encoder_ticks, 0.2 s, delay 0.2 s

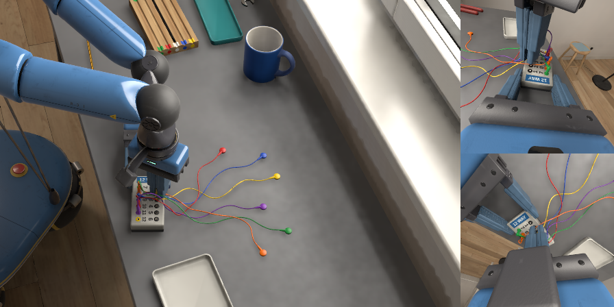R joints -14 44 44 0 -88 -79, 655 -71 52, 0 0 -100, 100 6 0, 4. L joints -11 19 55 73 -48 89, 619 -50 21, 44 -81 -39, -88 -47 0, 60. Torso joints 695. Camera 1061 -761 1205, -22 57 -79, 90 44 6
1888,2545,2553,2049,1046,1147,4,1925,2268,2672,2880,1497,3059,60,695

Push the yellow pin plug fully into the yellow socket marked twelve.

1888,2543,2579,2048,1023,1148,0,1922,2271,2662,2863,1502,3066,50,695
